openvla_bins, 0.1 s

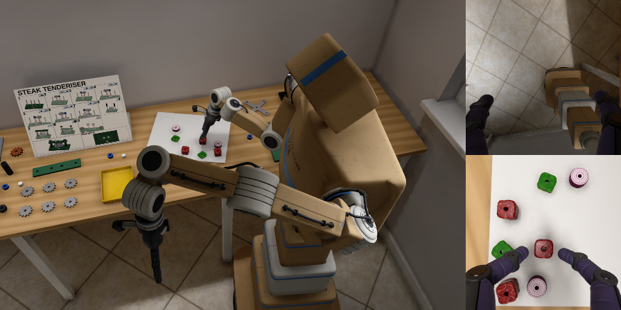R -131 -100 1708, -36 56 75, 12 -76 63, 37, tips 0 -27 146, 0 27 147. L -181 235 967, -1 64 77, -8 -77 63, 126, tips 0 75 146, 0 -74 147. Base. Camera 1336, 1 -64 -77

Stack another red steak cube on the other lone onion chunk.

128 132 134 128 129 129 76 128 128 128 128 128 128 128 128 128 128 128 128 255 128 128 128 128 128 128 128 128 128
